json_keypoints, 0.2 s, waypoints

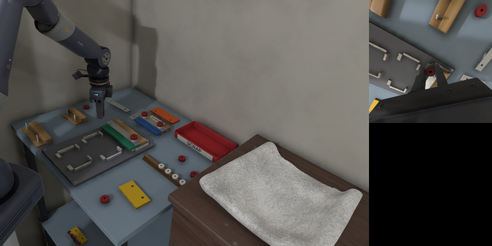R 482 -136 83, 0 0 -100, 97 22 0, 25. Camera -380 -543 652, 84 9 -53, 17 -98 10
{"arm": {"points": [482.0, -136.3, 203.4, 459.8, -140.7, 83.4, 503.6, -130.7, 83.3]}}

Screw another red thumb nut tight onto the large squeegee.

{"arm": {"points": [488.2, -157.2, 201.2, 480.3, -163.3, 81.2, 495.9, -150.9, 81.2]}}
